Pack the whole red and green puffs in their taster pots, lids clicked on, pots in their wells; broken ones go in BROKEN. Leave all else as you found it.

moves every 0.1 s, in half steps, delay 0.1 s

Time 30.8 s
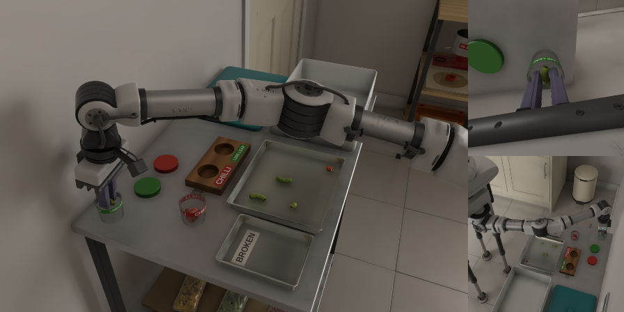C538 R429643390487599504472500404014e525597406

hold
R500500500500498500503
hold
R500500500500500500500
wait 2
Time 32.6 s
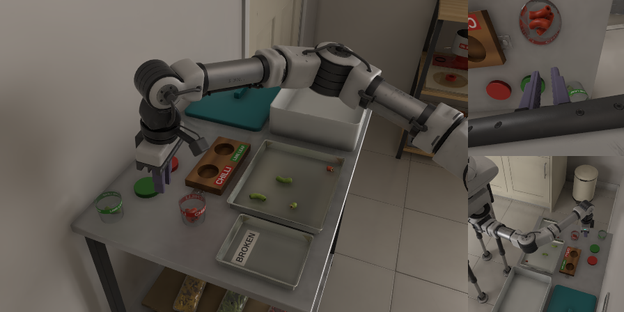C538 R461636395491600503472500404017e545591437

R637502523496502491500
R639502524496500491500
R631508522498500492500
R612518517498500492500
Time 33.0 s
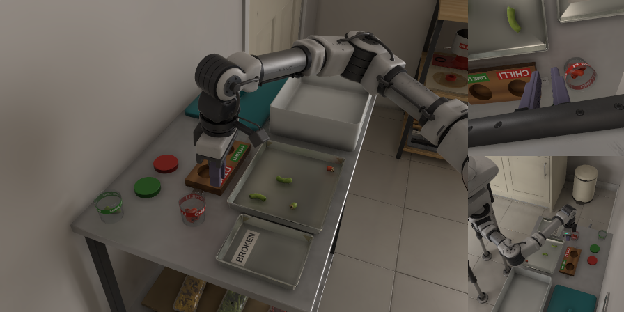C538 R492636400496600501472500404017e567592456

R582520512498500492500
R543512506
R513504501
hold
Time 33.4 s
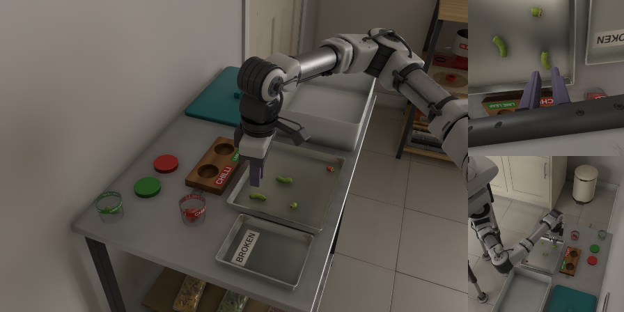C538 R505639403499600500472500404017e575594460

hold
R500526500500500500507
R501550498
R503556499
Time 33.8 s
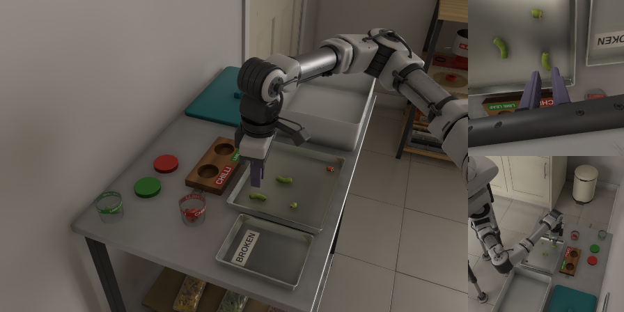C538 R505642402500600500472500404017e575596460

R503544499
R500530500
R500520500
hold
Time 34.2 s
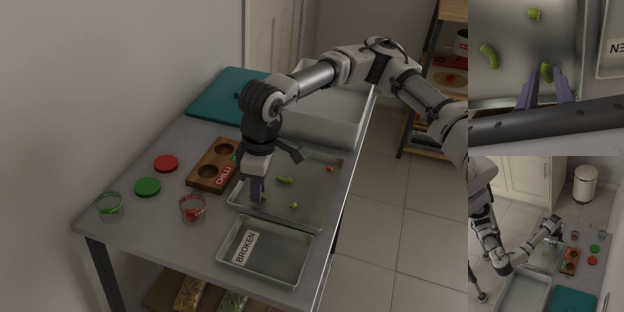C538 R506650402500600500472500404024e575599461

R500502500
hold
hold
R500500500500500500489
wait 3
